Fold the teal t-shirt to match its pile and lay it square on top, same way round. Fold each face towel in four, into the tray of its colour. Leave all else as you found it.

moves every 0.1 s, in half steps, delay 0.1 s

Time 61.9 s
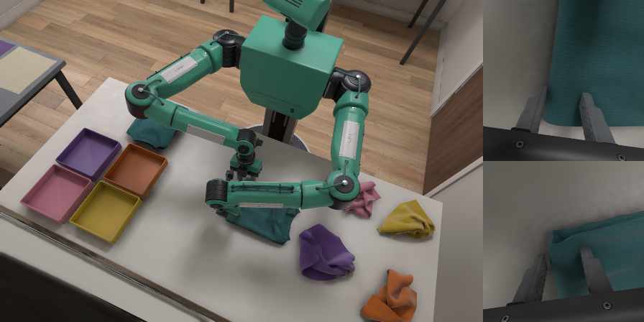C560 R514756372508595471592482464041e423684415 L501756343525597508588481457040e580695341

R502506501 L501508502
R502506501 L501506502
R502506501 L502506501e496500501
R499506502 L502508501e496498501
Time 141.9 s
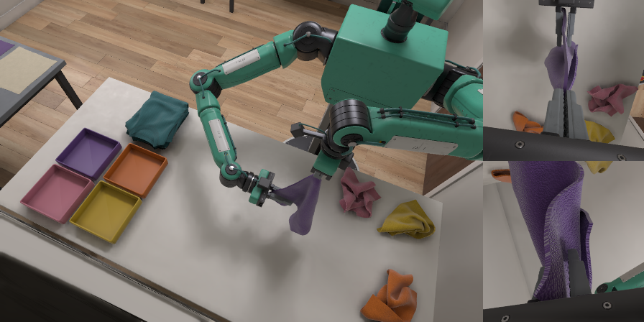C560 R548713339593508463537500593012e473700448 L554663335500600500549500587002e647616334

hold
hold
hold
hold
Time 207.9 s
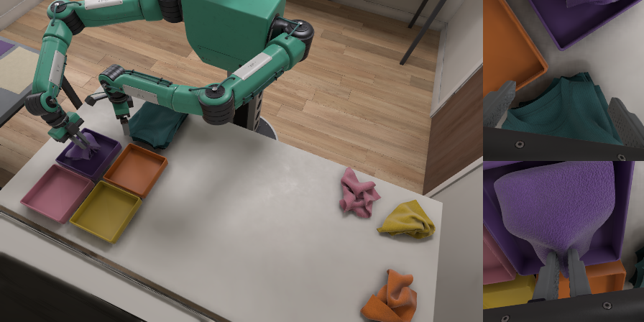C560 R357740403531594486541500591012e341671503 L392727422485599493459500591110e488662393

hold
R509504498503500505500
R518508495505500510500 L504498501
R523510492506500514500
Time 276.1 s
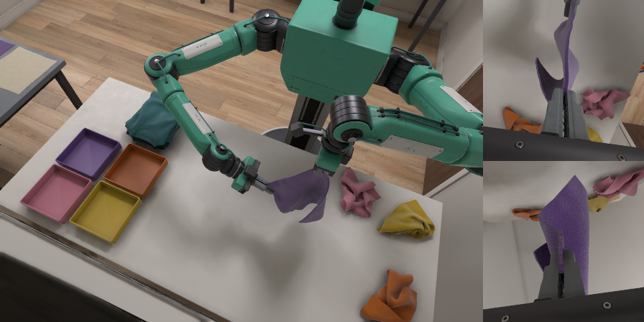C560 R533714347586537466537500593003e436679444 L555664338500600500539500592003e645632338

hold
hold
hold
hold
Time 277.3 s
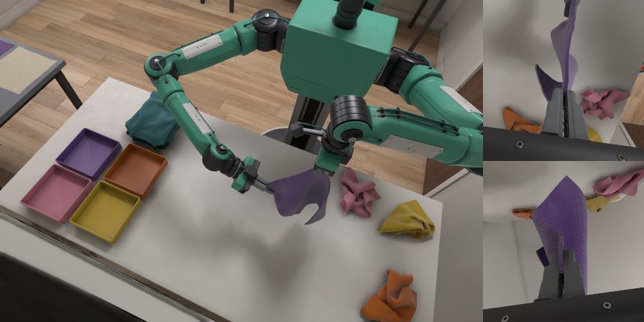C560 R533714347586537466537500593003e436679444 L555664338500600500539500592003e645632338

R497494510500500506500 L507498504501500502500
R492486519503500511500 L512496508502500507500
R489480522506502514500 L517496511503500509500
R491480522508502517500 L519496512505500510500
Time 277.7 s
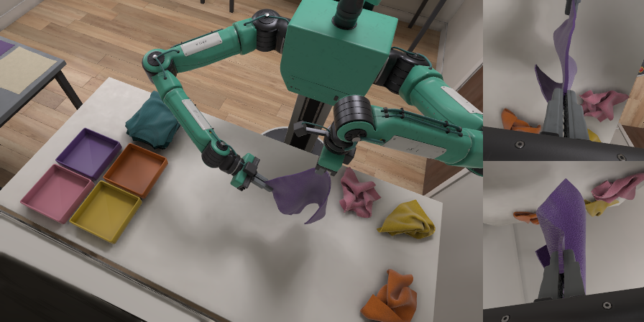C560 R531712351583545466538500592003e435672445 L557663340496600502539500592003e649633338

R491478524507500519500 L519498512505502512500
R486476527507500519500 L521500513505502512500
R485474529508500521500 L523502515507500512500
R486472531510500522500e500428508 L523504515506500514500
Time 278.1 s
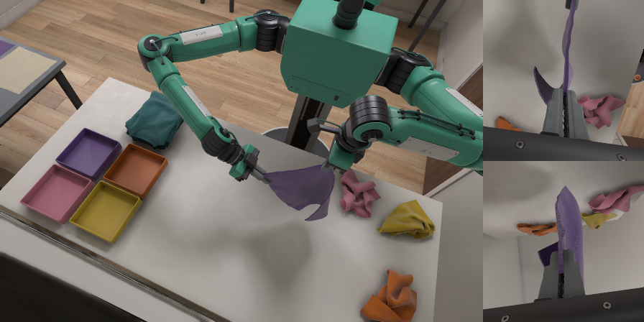C560 R529708356576556468538500592003e433660448 L561664342488599506540500592003e656636338

R488472532510500524500 L523508515506500514500
R488472532510500524500 L522510517506500514500
R486474531510502524500 L522514519508502515500
R486476531511502526500 L520518518508502517500
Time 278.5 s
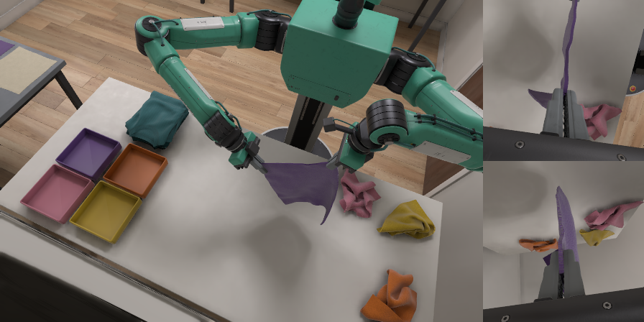C560 R526702362566570472539500592003e434645450 L565666345477597510540500592003e666642338

R488478532511500526500 L520522518506500516500
R490480533512500524500 L519524520506500514500
R490482533512502524500 L517528520506500514500
R491482531510502524500 L515530519506502514500
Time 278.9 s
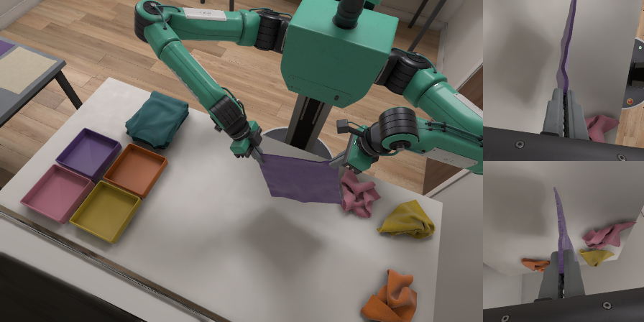C560 R523698368551583478539500592003e437634451 L569672349467593514540500592003e675649340

R493484529510500524500 L513532520506502514500
R496488528510500524500e521454492 L513534520506500514500e540530514
R496490526510500522500e522458490 L511534520506500514500
R497490524509502519500e522464490 L509534519507500512500
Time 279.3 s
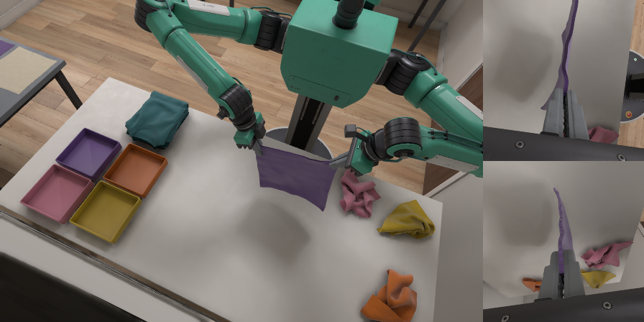C560 R522696375535592485540500592003e441625450 L571680353456588519540500592003e684656343

R498490522508502517500e520468489 L508532517505500512500
R498492520508500517500 L506528516505500510500
R499494518508500515500 L504526516503502509500
R498494514505500512500 L504522514502502507500
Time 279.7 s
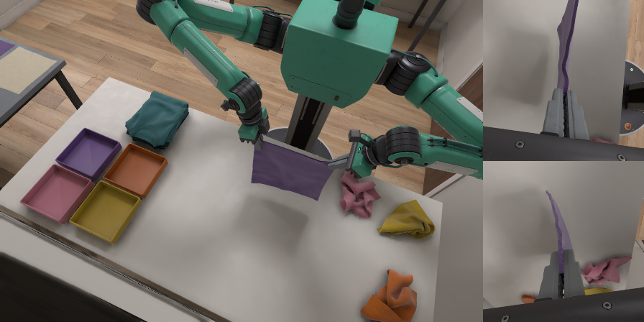C560 R522695378525596489540500592003e444619448 L572686355450584522540500592003e690661345

R499496510502500507500 L503512509501500504500
hold
hold
hold
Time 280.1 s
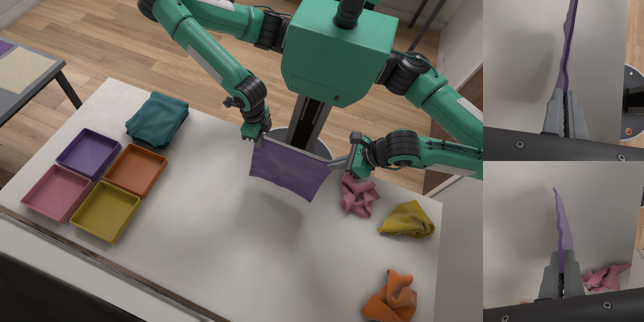C560 R521694379522597490540500592003e445617448 L573688356449583522540500592003e691663346

hold
R499498502
L499496502
hold
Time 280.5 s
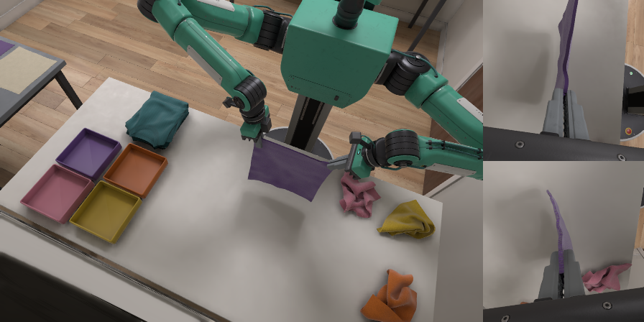C560 R521694379522597490540500592003e445617448 L572687356449583522540500592003e691663346

L499498502
hold
hold
hold
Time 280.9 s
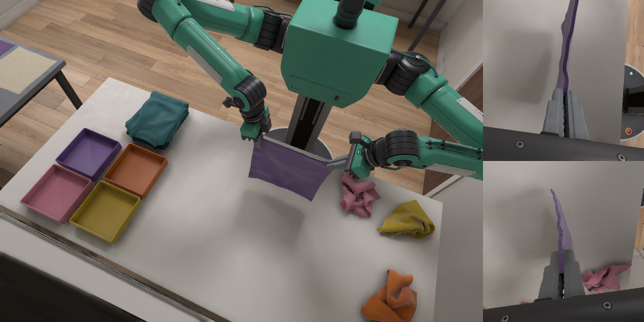C560 R521694379522597490540500592003e445617448 L572687356449583522540500592003e691663346

hold
R500512500 L498512499
R499524498 L499524498
R497532495 L497530495
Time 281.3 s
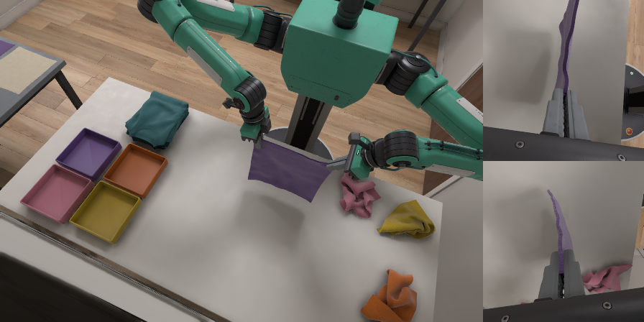C560 R521697379522597490540500592003e445618447 L572690356449583522540500592003e691664346

R495530494 L498530493
R495526490502502501500 L495526490502500499500
R494522486504502499500 L494522486
R492520483 L491518481502500499500
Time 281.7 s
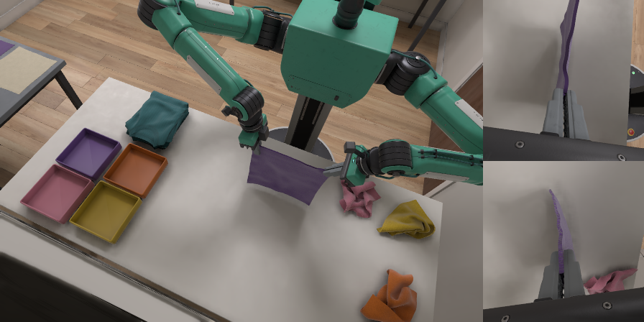C560 R520703375523597492541498591003e445621444 L571697353449583524540498592003e690667345

R491518483502500499500 L491518481504500499500
R490518485503500497500e503512484 L492518483505500497500
R491520483505500497500 L491520481503500497500
R488526476505500497500 L487526473505500497500e482508490
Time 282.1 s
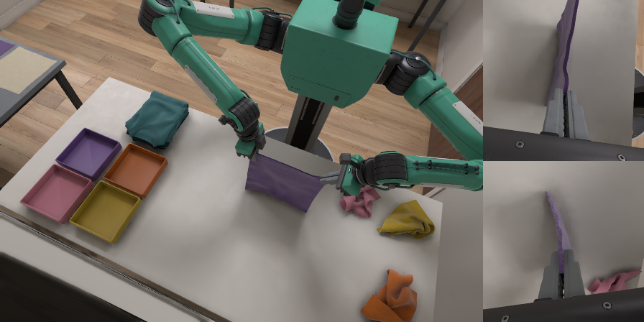C560 R518708371524597495540494591003e446624440 L569701348451583526540495591003e687669344

R485534466507500498500 L486532464505500497500
R482536463507500498500 L482536461505500497500
R482536463507500498500 L482536461505500497500
R484536464505500497500 L484536462507500498500
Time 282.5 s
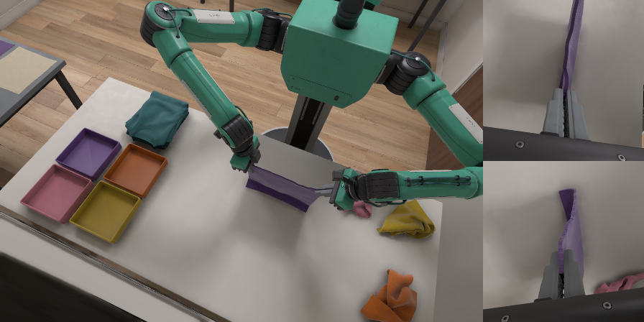C560 R514716363526596500540489591003e447630434 L565709340452582530540490591003e683672342

R484536464505500497500 L484536462507500498500
R484536464505500497500 L482536461506500495500
R484536464505500497500 L482536461506500495500
R482536463507502498500 L482536461505500497500e465516490
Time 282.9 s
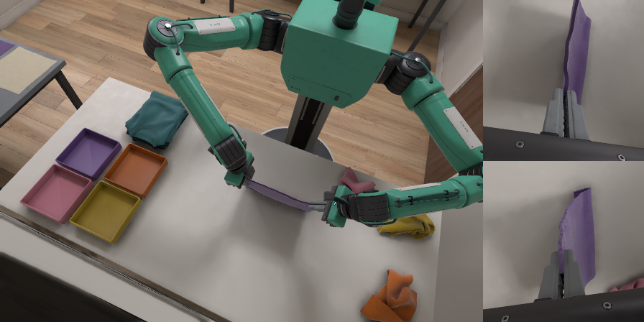C560 R511724355528596504540484590003e448637427 L561717331454582535540484590003e676676340

R482536463507502498500 L484536462505500497500e464514489
R484534464505500497500 L482534461505500497500e458512487
R483534466505500497500 L482534461507500498500
R483530466e521530465 L484532464505500497500
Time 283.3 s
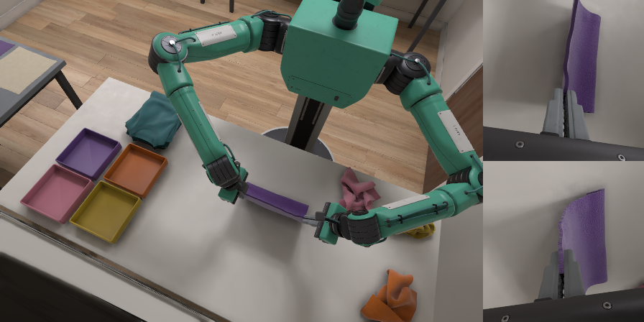C560 R507731347530595508540480590003e451644421 L558724323456581538540480589003e668679338

R483530466502500499500e523526465 L486530464
R484526464e522528467 L486528464501498498500
R485526466502500499500 L484526464
R483526466 L484526464502500499500
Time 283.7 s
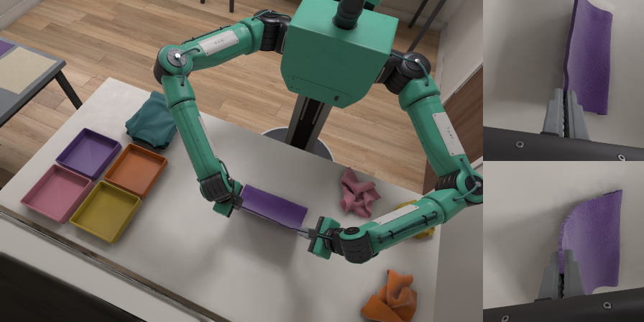C560 R504737339531594510539478589003e455650415 L554730315456581539539478589003e661682336

R483528466502500501500 L484526464
R483526466502500501500 L486526464
R485526466 L486526464501498498500
R485526466502500499500 L485526466502498499500
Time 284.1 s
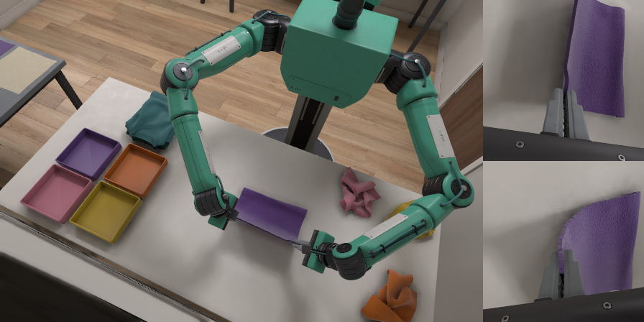C560 R500744331531594512539476589003e459656409 L550737306457580541539476589003e653685336

R483526466 L483526466502500499500
R483526466 L484526464
R486524469500500500500 L485524466501500498500
R491514483 L493514481
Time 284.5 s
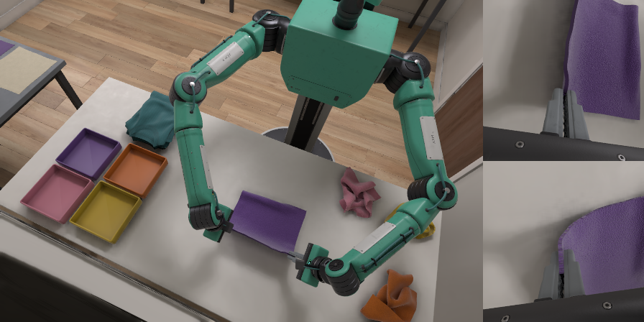C560 R497749324532594513539475589003e466664404 L547742300457580542539474588003e642687336

L499504496
R499496502500500500500 L501498502
hold
hold
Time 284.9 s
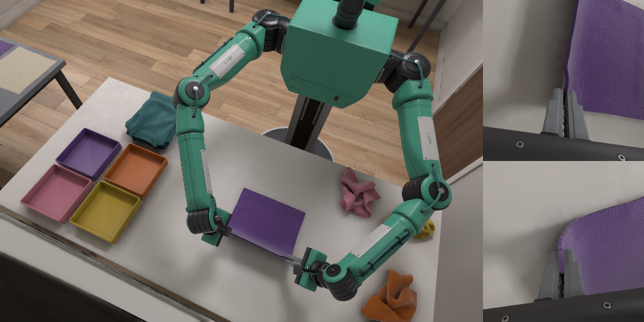C560 R497750323532594513539475589003e467665403 L547743299457580542539474589003e641688336

hold
R501498504
R502492507498500501500 L502492507498500501500
R505484512495500503500 L506484514495500503500e518488497
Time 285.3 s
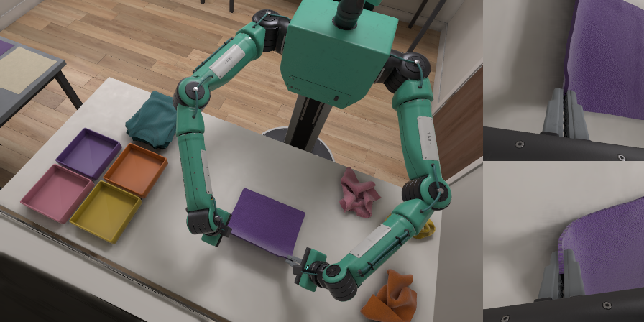C560 R497749323532594512539475589003e466664404 L547743299457580542539475589003e642688336

R506478516493500504500 L509476519491500503500e528486496
R506476521491500503500 L510474522490500505500
R507476519491500503500 L510474522490500505500
R507476519490500505500 L509476519491500503500
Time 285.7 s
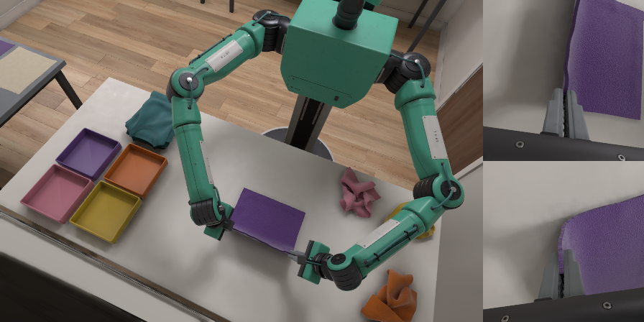C560 R498745326529595506540482590003e461658408 L549738303454582536539483590003e651685336

R508478521488500507500 L510478524488500505500
R510480528483500508500e478462525 L513480533483500508500
R513482533479500508500 L518482539479500508500
R516482536476500510500 L519482541478502510500
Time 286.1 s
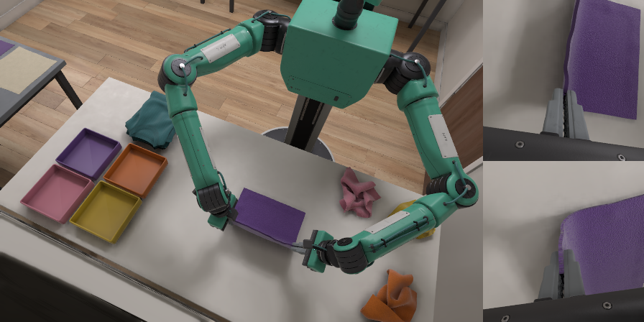C560 R500741332524597495540495591003e455650414 L551735309451583526540495592003e662683337

R514488538478500510500 L519488543478502510500
R514498538478500510500 L519496543478500510500
R514504538479500508500e482490526 L519502543479500508500e550494515
R514504538479500508500e474504530 L519504543479500508500
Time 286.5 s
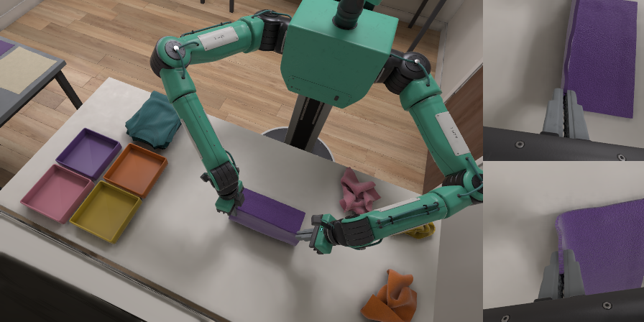C560 R504741339517596479540513591003e451643421 L555734317445582513540513591003e674683340

R514508536479500508500e476514526 L517508541479500508500
R513514533480500511500e480524519 L516514536479500508500
R512520531481500509500e477534520 L515520534479500506500
R511520526481500509500e480536517 L514522531480498504500
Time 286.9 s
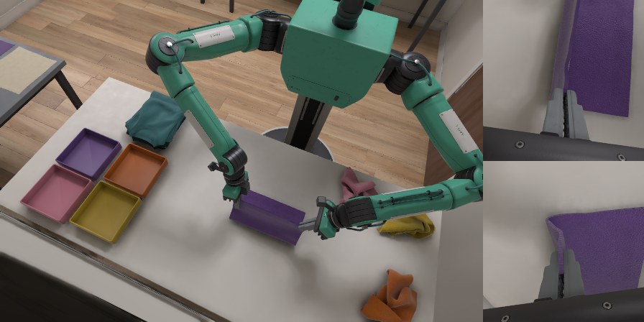C560 R507743346511593465539528588003e446647426 L558737325440580500539528588003e682683343

R509520526481500509500e486530511 L513520533480498504500
R510520528481500509500e489530509 L515520534479500506500
R510518528481500509500 L514520531479500506500
R509522526483500508500 L512522529482498505500
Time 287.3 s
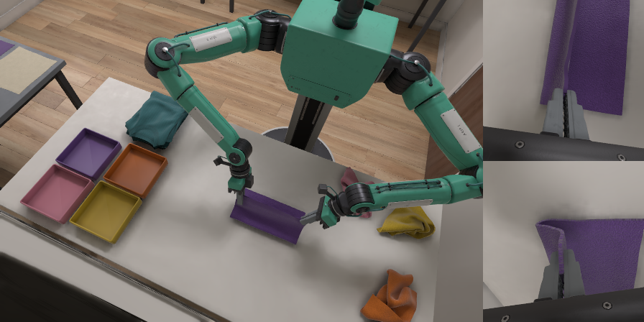C560 R509748351505588453537542583003e443653429 L561742331437577488537543583003e687686347

R508522523483500508500 L510524528482498503500
R508522523483500508500 L513524527482496503500
R510522524483500508500 L513524525482496503500
R510522524483500508500 L513522525482498503500
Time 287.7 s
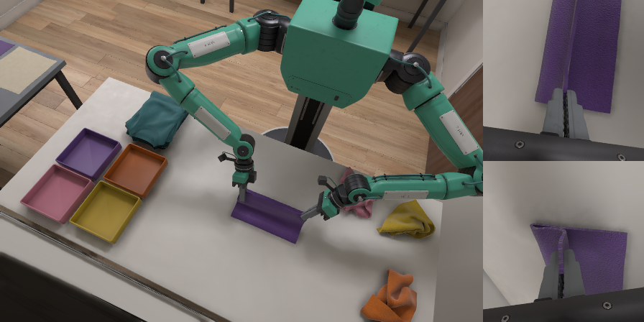C560 R511753356501582443534553577003e441662431 L563747337435573478534553578003e691691350

R509518519486500506500 L510520524483498501500
R504512514490500505500 L508514517487498500500
R502508509493500504500 L505508512491498502500
R502508509493500502500 L505508510493498502500
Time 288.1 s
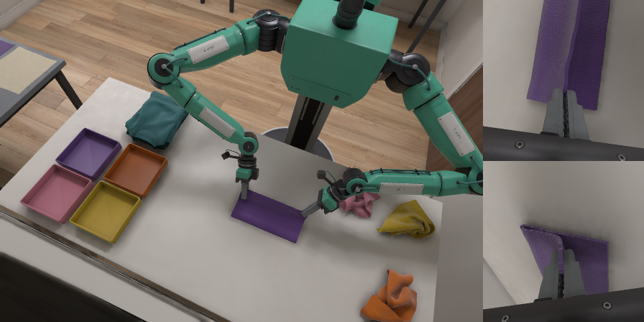C560 R512756358498577436532561573003e441669432 L565750340435570471532561573003e692696353

R502508507493500502500 L505508512493498502500
R502506507493500504500 L505508512493498502500
R502506507 L505506510
hold
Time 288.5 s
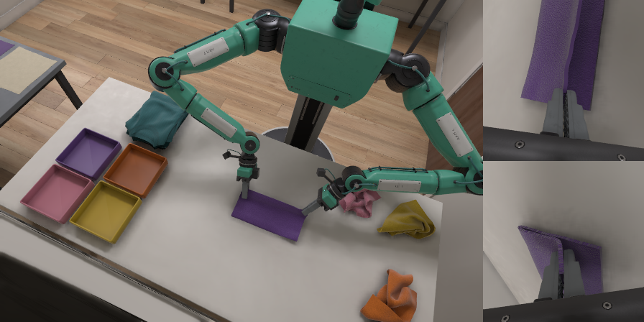C560 R513757360497574433531564570003e441673433 L566752342434568467531564571003e694699355

L502498501498500499500
hold
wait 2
L501504502
R499500504 L501508504
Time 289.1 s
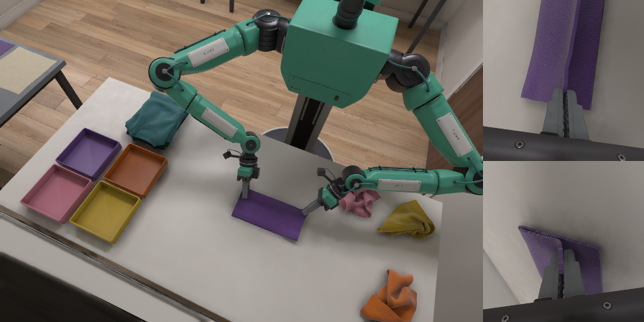C560 R513757360497574433531564570003e441673433 L566753342434568467531564570003e694700355

R499498504 L501510504
R499498504500500500515 L501508504500500500515
R499494502
R502498507 L499496502
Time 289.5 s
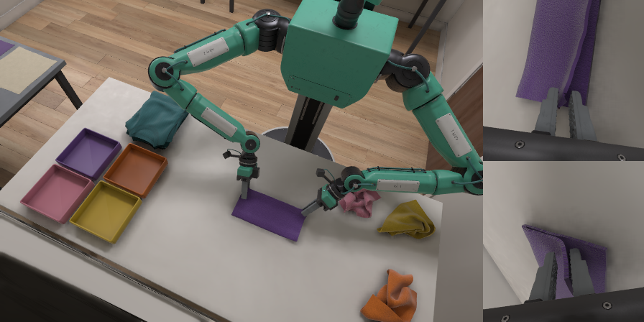C560 R512756360497574433531565570018e440672433 L566755343434568467531564570018e694701356

R501498502e501494496
R501496504e501490496 L499492502
R503492511 L506490508
R505490518 L513486512
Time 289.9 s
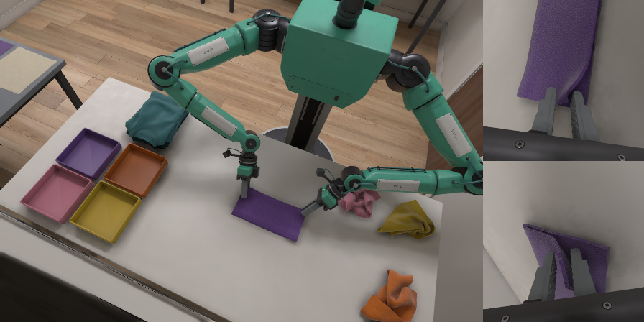C560 R513755361497574433531564570018e440671433 L566754343434568467531564570018e694700356

R504488522 L516486515
R504488522 L517484513
R504488522 L515486513
R504488522 L514484515
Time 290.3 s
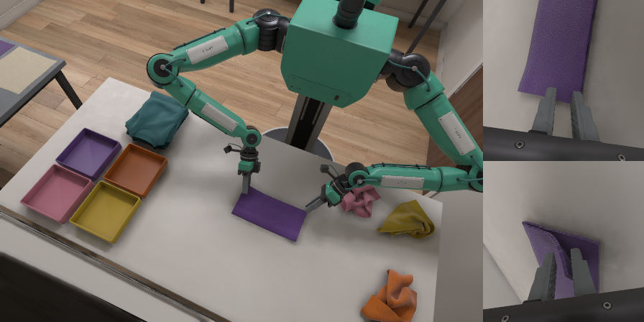C560 R513753365497574433531564570018e439671435 L570751346434568467531564570018e697698357

R505484525 L517482513
R505482526 L520480516
R506480529e496486505 L521480515
R506480529e496486505 L520480516
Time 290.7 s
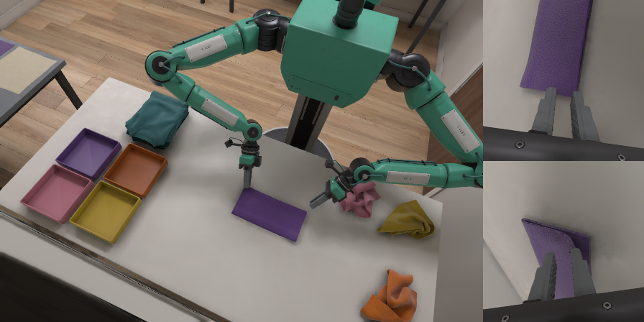C560 R514750370497574433531564570018e438669438 L574747348434568467531564570018e701695359

R505480526e495492509 L521478515
R505482525502498501503e495494511 L519478514
R510484509507490504500e499492502 L516478509503498497500
R515486492512480508500e504488493 L515480505507498492503
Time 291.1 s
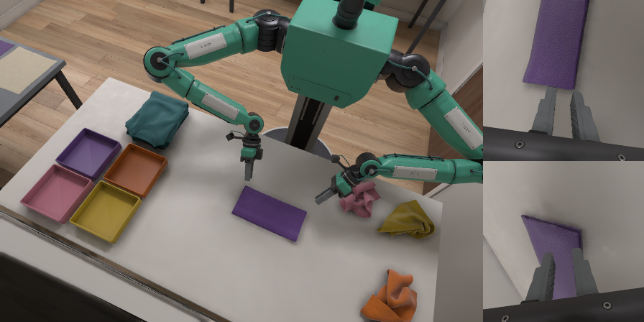C560 R516746374498575434528563572021e437667439 L578743351435568467531563571018e705692361

R520488481514474508500e508470479 L516482501508496488500
R521486479514472508503 L516480501508496488500
R520486481514472510500 L516480503509496490500
R518484482514472510500 L516478503509496490500
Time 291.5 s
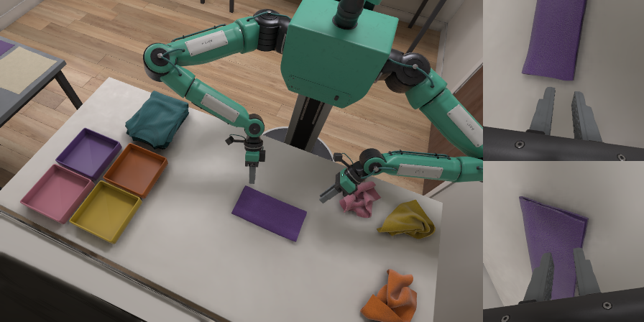C560 R520744370505583444506556583024e440660434 L581738351442576471534555576021e705687359

R518484482516472509500 L516480501507496490500
R518486482516472509505 L515478500507498490504
R518486482514472508500 L515480500510498488500
R518486482514474510500e533442466 L516478501510496488500
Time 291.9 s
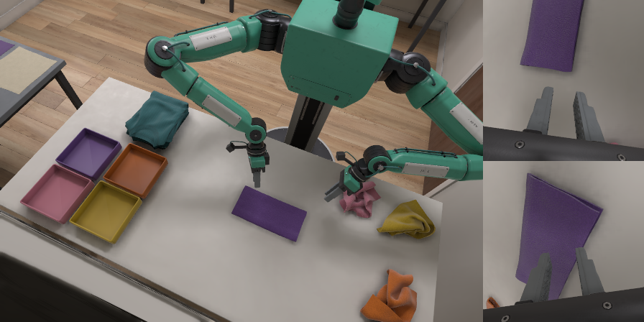C560 R524741365510589455485546587029e445649427 L585734350449582474536547580025e705683358

R517486484516474511500e541444462 L514478502507496490500
R518484482516472511504e534462468 L516478503507496490500
R515486484516472509500 L516480503507496490500
R515488484516474509500 L514480502509496490504
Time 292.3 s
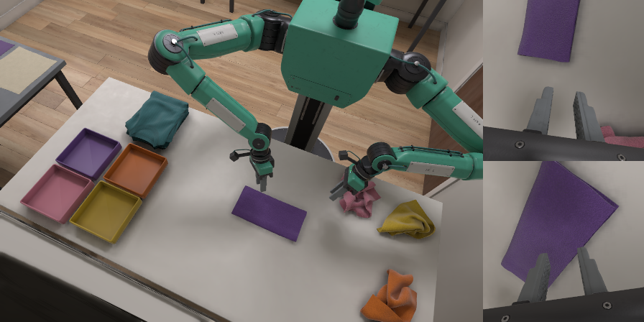C560 R527739362510593466467536587033e452640421 L588730350455586477537541583025e705680357

R515484484514472510500 L514478502509496490500
R517484484514472510504 L516478503508496488500e493478489
R515484484514474508500 L516480503508496488500
R515484484514474508503 L514478502507496490500
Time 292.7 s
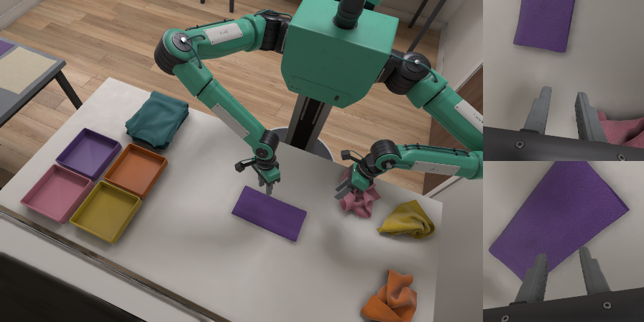C560 R531736358509597478448524582037e459635415 L591726350463591481538533587029e704676356

R515486484516472511500 L514478502509496490500
R515486484516472511500 L514478502509498490504
R515484484514472508500 L516478503508498488500
R513484485514472508504 L516478503508496488500
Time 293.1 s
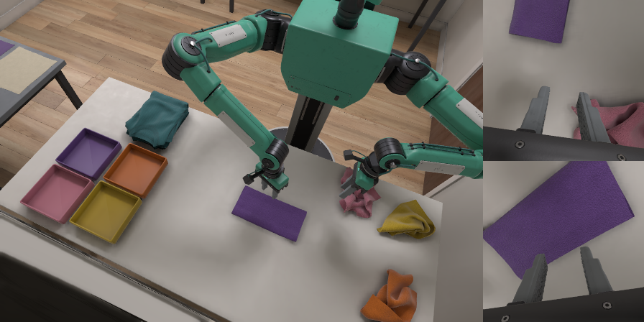C560 R534733354505599490431511571040e465635409 L595722350470595487538524589033e703673355

R513484485514472510500 L514478502507496490500
R513486485514476510500e538502472 L514480502507496490500
R511490491509484505500e527500481 L510486503
Re511502493
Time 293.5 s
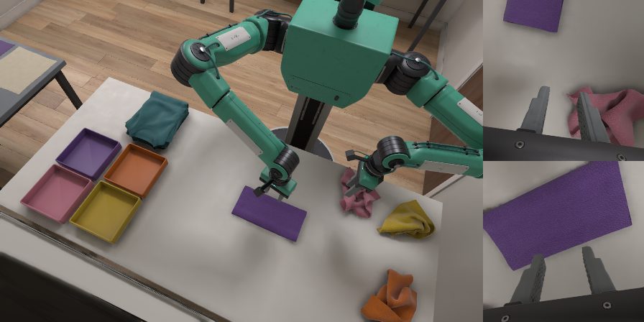C560 R537731350500600500419500559044e472635404 L598718350477597490537518591033e702671354

hold
hold
hold
hold
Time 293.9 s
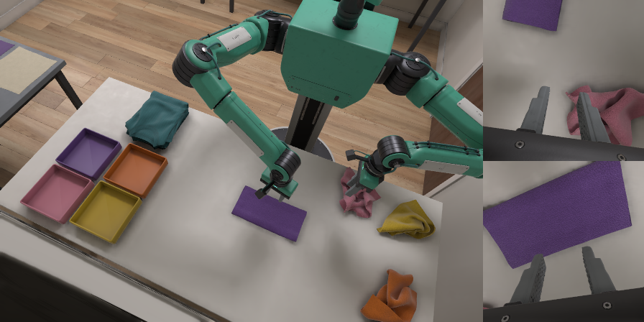C560 R536731350501600500419500559044e472635405 L597718350477597490537518591033e702671354

R498498501
R495498503
hold
hold
R499500502499500502500
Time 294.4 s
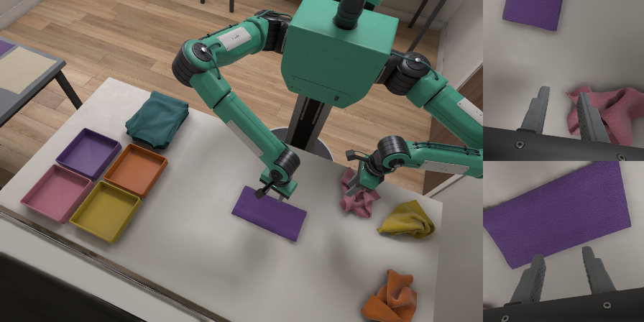C560 R536731350501600500419500559044e471635405 L597718350477597490537518591033e702671354

hold
R501510498500496500500
R505532489500490500500
R507550483500484500500
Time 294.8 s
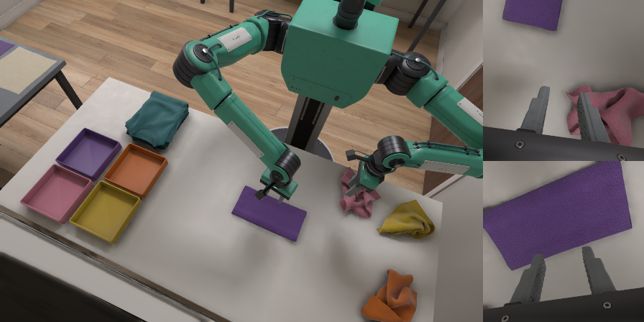C560 R537734349500600500417500556044e473637403 L598718351477597490537518591033e702671354

R510554480500482500500
R510554480498482501500
R510554482498482501500
R506550487500486500500
